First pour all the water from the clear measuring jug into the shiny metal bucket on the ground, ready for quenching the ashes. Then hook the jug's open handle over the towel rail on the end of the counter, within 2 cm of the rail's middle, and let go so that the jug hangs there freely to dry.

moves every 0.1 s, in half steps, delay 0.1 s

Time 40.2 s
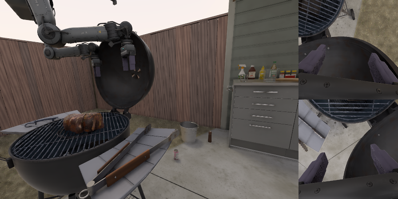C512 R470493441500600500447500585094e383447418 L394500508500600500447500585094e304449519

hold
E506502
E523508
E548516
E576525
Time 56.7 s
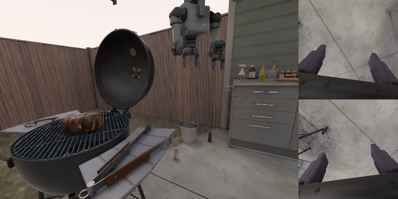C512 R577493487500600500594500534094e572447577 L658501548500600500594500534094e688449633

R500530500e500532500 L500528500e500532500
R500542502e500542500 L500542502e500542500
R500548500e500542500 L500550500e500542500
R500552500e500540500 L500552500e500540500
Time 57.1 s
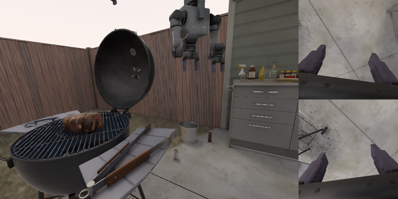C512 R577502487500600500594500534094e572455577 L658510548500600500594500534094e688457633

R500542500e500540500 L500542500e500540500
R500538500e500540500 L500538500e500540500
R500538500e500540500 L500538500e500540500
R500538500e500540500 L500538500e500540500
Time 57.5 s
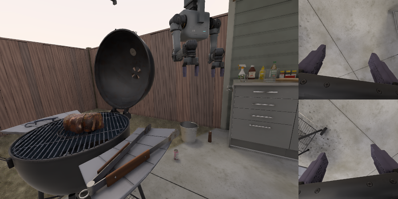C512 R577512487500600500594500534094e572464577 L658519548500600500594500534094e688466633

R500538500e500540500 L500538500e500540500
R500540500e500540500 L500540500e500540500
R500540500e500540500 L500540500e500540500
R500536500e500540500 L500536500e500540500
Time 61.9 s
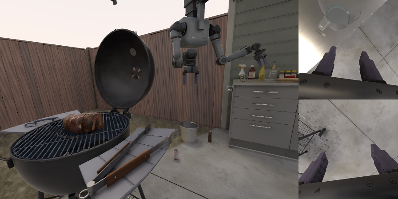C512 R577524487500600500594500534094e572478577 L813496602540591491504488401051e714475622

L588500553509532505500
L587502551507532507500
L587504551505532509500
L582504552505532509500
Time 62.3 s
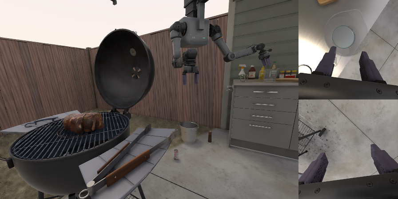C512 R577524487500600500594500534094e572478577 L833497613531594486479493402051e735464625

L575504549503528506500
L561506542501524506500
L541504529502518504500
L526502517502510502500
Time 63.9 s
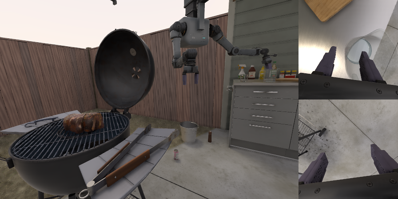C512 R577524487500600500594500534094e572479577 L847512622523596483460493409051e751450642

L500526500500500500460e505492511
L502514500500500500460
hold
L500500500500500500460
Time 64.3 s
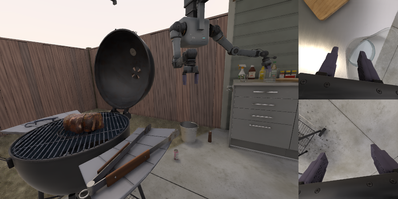C512 R577524487500600500594500534094e572479577 L847516622523596483460493409029e752449643

L500500500500500500471
hold
hold
hold
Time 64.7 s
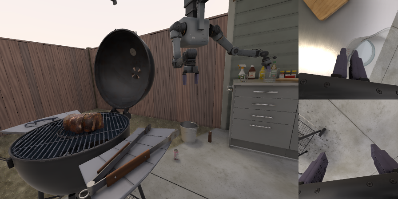C512 R577524487500600500594500534094e572479577 L847516621523596482460493409008e752449643

hold
hold
L500494502
L500488502
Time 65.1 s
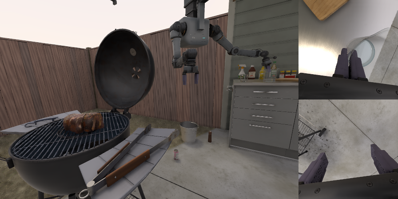C512 R577524487500600500594500534094e572479577 L847516622523596483460493409008e752449643

L502474500
L500462496498498500500
L493452489
L480454479498498500500
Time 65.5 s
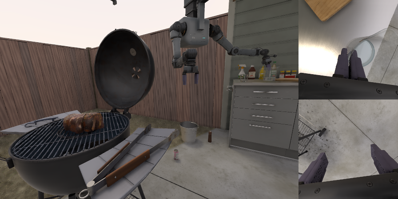C512 R577524487500600500594500534094e572479577 L846508621523596483461493408008e751450642

L466460466498496500500
L451468454498494500500e466540448
L438478444500492500500e451550424
L427486439500490502500e435556403
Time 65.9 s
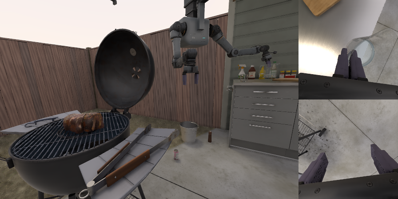C512 R577524487500600500594500534094e572479577 L836501612525596484465494407008e744458631

L419494438498490502500e421550402
L415500439498490502500e416542415
L410504445498490502500e411540433
L408506448498492500500e407534450
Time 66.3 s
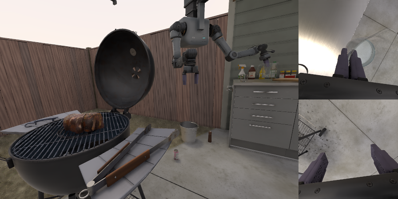C512 R577524487500600500594500534094e572479577 L817501599525596486472493404008e725468613

L407510452498492500500e407530467
L406514458500490502500e410526481
L404518464500490502500e410524493
L403520468498492502500e411522505
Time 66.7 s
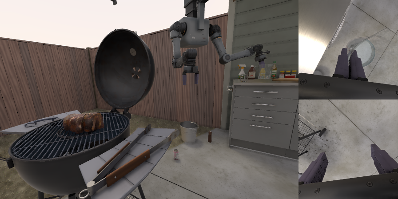C512 R577524487500600500594500534094e572478577 L796504590527596488480493402008e705475610

L403524472498492502500e413518522
L404526476498490500500e419516538
L403528482500490500500
L403530488500492502500
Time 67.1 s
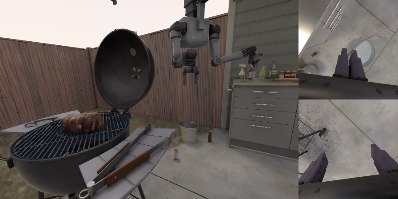C512 R577524487500600500594500534094e572479577 L774510585528595490487493401008e686479619

L402532490498492502500
L404534492498490502500
L405536501500490500500
L405536503500492500500
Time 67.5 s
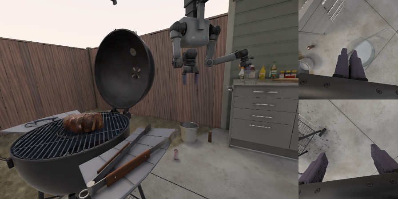C512 R576524487500600500594500534094e572479577 L752517583529595492494493400008e680479644

L405538507498492502500
L404540509498490502500
L406542515500492502500
L405544519500492502500
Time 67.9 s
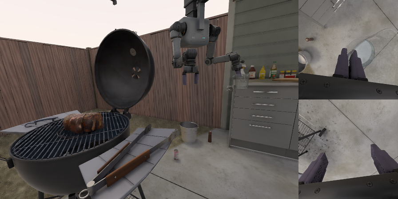C512 R577524487500600500594500534094e572479577 L731526585529595493501493400008e701469671

L405544523500492502500
L408544529500492502500
L411544534500490502500
L415544538500490502500
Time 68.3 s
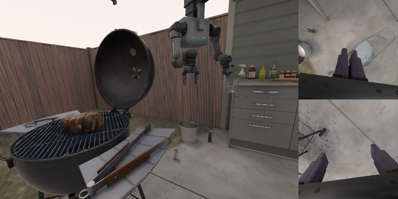C512 R577524487500600500594500534094e572479577 L710535591529596495508493401008e729459670

L417544540500490502500
L420544545500490500500
L422542549500490500500
L425542551500492500500
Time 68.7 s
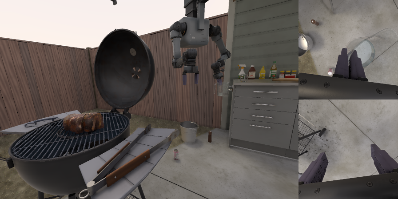C512 R577524487500600500594500534094e572479577 L691545601529596498516493402008e739459654

L429540554500492500500
L433536552498492500500
L442530547498492500500
L455524537500494500500
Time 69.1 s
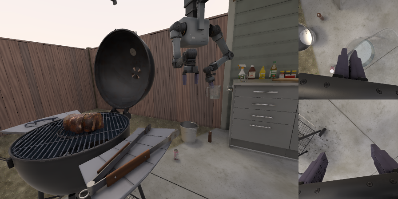C512 R577524487500600500594500534094e572479577 L676554612530595499522492403008e736464641

L471516527
L482508516500498502500
hold
L498498502498500500500
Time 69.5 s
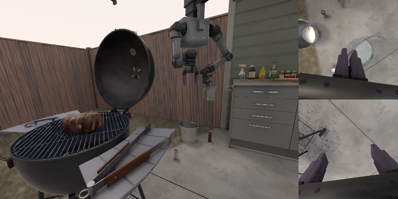C512 R577524487500600500594500534094e572479577 L671556616529596501524493403008e733466639

hold
hold
hold
hold
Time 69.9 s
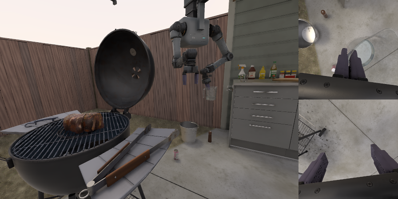C512 R577524487500600500594500534094e572479577 L671556616529596500524493403008e734466638

B497499501
B491498504
L498498502498500500500 B481496509
B471494514
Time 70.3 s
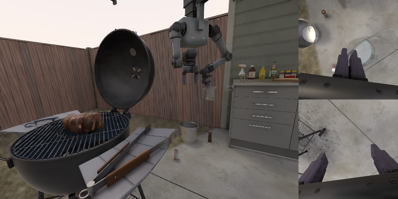C512 R576524490500600500594500535094e570479580 L669556620529596500526492404008e731466643

B462491519
B455489522
B448488525
B443487528
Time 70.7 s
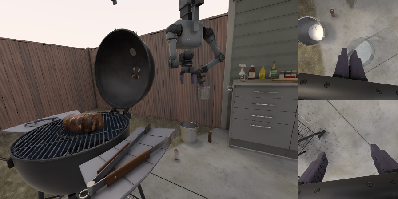C512 R574524504500600500591500541094e562479593 L658556640529596502532492406008e718466667

B439486530
B437485531
B436484532
B436484531
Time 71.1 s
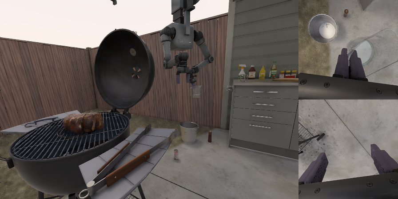C512 R569524523500600500587500550094e549479611 L640556667529596505541492409008e697466699

B438485530
B442486528
B448488526
B454490523
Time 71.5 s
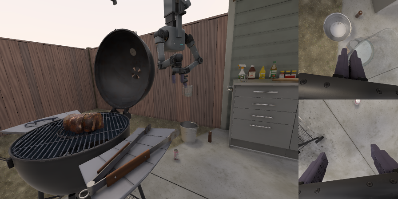C512 R563524541500600500582500557094e535479627 L620556691528596507549492413008e675466728

B461491519
B470493515
B479495511
B489498506
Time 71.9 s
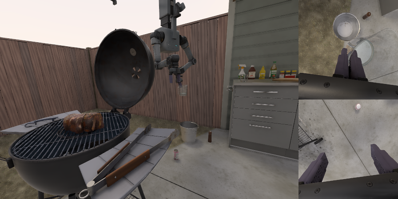C512 R559524550500600500579500561094e527479635 L609556703528596509553493415008e662466742

hold
hold
hold
hold
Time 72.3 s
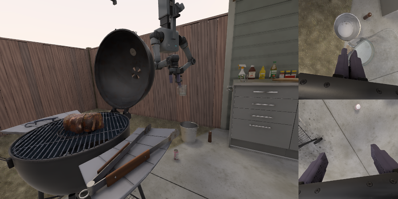C512 R559524550500600500579500561094e527479635 L609556703528596509553492416008e661466743

hold
hold
hold
R500502500 L500500500
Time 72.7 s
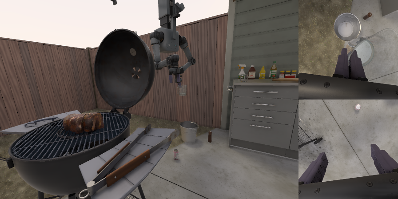C512 R559524551500600500579500561094e527479635 L609556703528596509553492416008e661466743

R500506500 L500504500
R500512500e500512500 L500508500e499512502
R500518500e500522500 L500516500e500522504
R500524500e500528500 L500522500e501526503
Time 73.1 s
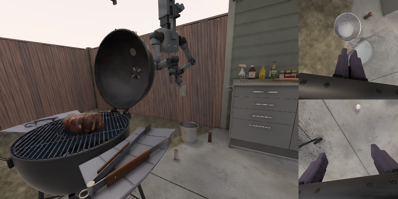C512 R559527551500600500579500561094e527481635 L609559703528596509553493416008e661468743

R500528500e500530500 L500528500e501530498
R500536500e500536500 L501534498e501536498
R500542500e500540500 L501540498e501540498
R500548500e500542500 L500544500e502542496
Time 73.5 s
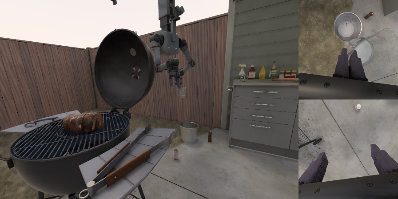C512 R559535551500600500579500561094e527489635 L609567703528596509553493416008e661476743

R500552500e499542502 L500550500e502544492
R500548500e499542502 L501546498e501542494
R500542500e500540500 L501540498e500542496
R502540501e500540500 L500538500e501540498
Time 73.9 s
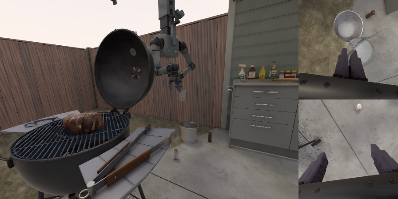C512 R559546551500600500579500561094e527499635 L609578703528596509553493416008e661486742

R500540500e500540500 L501538498e501540498
R500540500e500540500 L500538500e501540498
R500540500e500540500 L500538500e501540498
R500542500e500540500 L500538500e501540498
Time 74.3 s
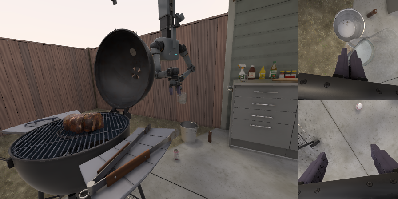C512 R559555551500600500579500561094e527508635 L609587703528596509553493416008e661495743

R500540500e500540500 L500536500e501540498
R500540500e500540500 L500538500e500542496
R500538500e500540500 L501538498e501542498
R500542500e500542500 L502540496e501542498
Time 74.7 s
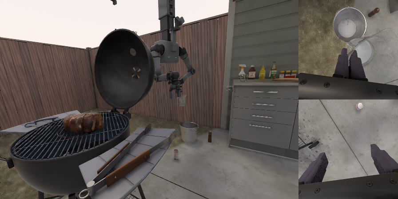C512 R559564551500600500579500561094e527517635 L609597703528596509553493416008e661504742

R500542500e500542500 L500538500e501542498
R500542500e500542500 L500540500e502542496
R501540498e500542500 L500538500e501540498
R500542500e500542500 L500540500e501542498
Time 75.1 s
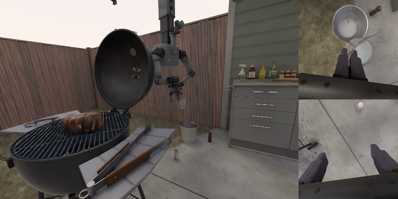C512 R559574551500600500579500561094e527527635 L609606703528596509553493416008e661514743

R502544501e500542500 L501542498e499542497
R502542501e500542500 L501540498e501542498
R500542500e500542500 L501540498e502542496
R500540500e500542500 L500538500e501542498
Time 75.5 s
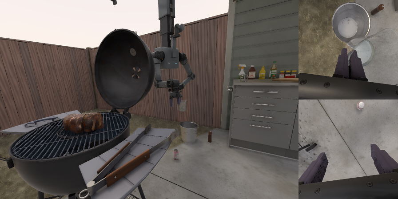C512 R559583551500600500579500561094e527536635 L609616703528596509553493416008e661524743

R500542500e500542500 L500538500e501542498
R500542500e500542500 L500540500e501542498
R500542500e500542500 L501542498e501542498
R500542500e500542500 L500540500e501542498
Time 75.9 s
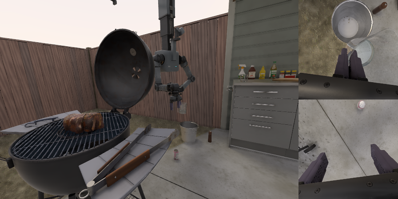C512 R559593551500600500579500561094e527546635 L609625703528596509553493416008e661533743

R500544500e500542500 L500542500e500542496
R500544500e500540500 L501540498e500542496
R500540500e500540500 L501536498e501540498
R500540500e500540500 L499538497e501540498
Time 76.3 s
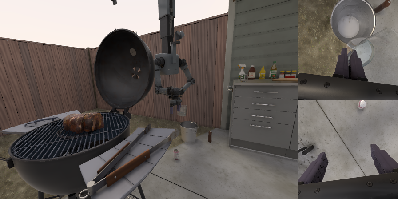C512 R559602551500600500579500561094e527555635 L609634703528596509553493416008e661543743

R500540500e500540500 L500538500e501540498
R500542500e500540500 L499540502e502540496
R500540500e500540500 L501538498e502540496
R500540500e500540500 L501538498e501540498
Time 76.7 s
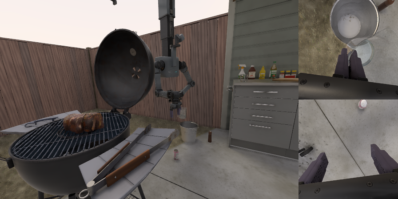C512 R559612551500600500579500561094e527564635 L609644703528596509553493416008e661552743

R500540500e500540500 L501538498e501540498
R500538500e500540500 L499536502e501540498
R500532500e501540498 L500530500e502540501
R500524500e501536498 L501522498e501534503
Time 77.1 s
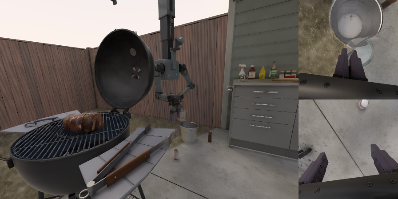C512 R559620551500600500579500561094e527573635 L608652703528596509553493416008e661561743

R500520500e500524500 L501516498e501524503
R503514499e500514500 L500512500e501514498
L500506500
R500502500
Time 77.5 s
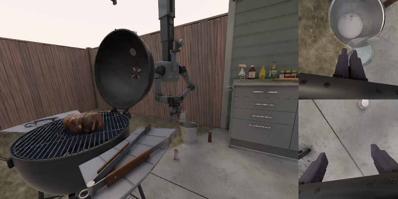C512 R559623551500600500579500561094e527577635 L609655703528596509553493416008e661564743

hold
hold
hold
L501500498497500501500
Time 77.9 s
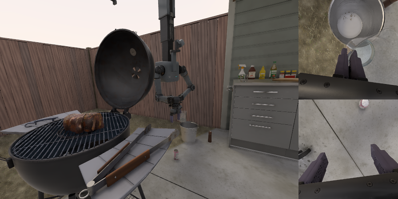C512 R559623551500600500579500561094e527577635 L609655703528596509553492416008e661564743

L501500498496500505500
L504502497490498511500
L504506497488496516500
L507508499484496519500
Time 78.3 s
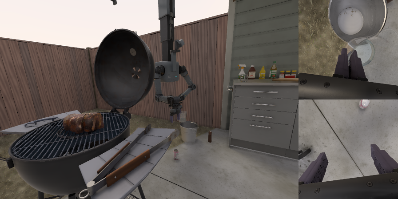C512 R559623551500600500579500561094e527577635 L609656703519598504555492417008e667561741

L505510498482496525500e555460482
L506512496480498528500e549458494
L504512500480498528500e539462501
L506514501478498527500
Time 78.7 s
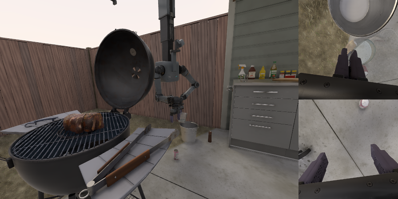C512 R559623551500600500579500561094e527577635 L610659702498599490558493419008e678552739

L504516500477498529500
L504516502477498529500
L505518503478500527500
L506518505480500528500
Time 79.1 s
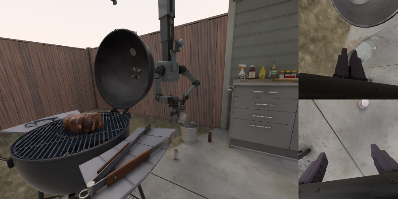C512 R559623551500600500579500561094e527577635 L611663703476594474560493420008e681547744

L508516506480500528500
L510516507479500526500
L510512507481500526500
L510508507482498525500
